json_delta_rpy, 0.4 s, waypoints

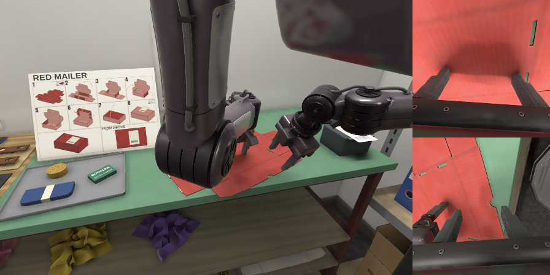R 325 -63 80, 42 10 -90, -90 -10 -42, 62. L 462 38 17, 28 2 -96, -8 100 0, 100. Base. Camera -144 271 434, 85 -21 -48, -24 -97 0

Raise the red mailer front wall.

{"right": {"position": {"x": -42.5, "y": 3.8, "z": -25.5}, "rotation": {"roll": -1.8, "pitch": -4.9, "yaw": -7.5}}, "left": {"position": {"x": -13.0, "y": -2.4, "z": -8.6}, "rotation": {"roll": -0.3, "pitch": 1.1, "yaw": -5.0}}}
